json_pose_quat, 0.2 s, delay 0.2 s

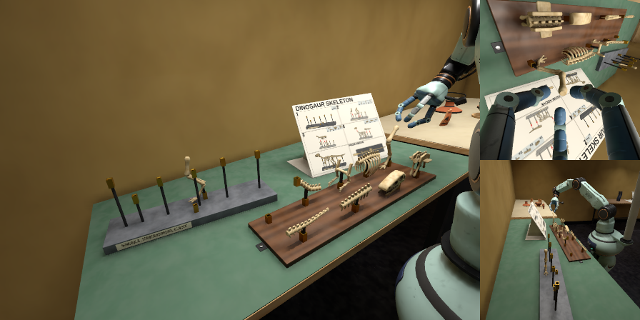R 329 -430 180, 24 63 -74, 49 58 65, 33, tips 0 -25 146, 21 13 146, -21 12 146. Base. Camera -64 464 408, 82 -42 -39, -49 -87 -9
{"arm": {"position": [0.329, -0.430, 0.180], "rotation": [0.022, 0.283, 0.889, 0.360], "gripper": 0.033, "thumb": [0.000, -0.025, 0.146], "index": [0.021, 0.013, 0.146], "middle": [-0.021, 0.012, 0.146]}, "base": [0.000, 0.000, 0.000]}

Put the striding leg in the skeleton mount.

{"arm": {"position": [0.330, -0.428, 0.176], "rotation": [0.022, 0.283, 0.889, 0.359], "index": [0.022, 0.013, 0.146]}}
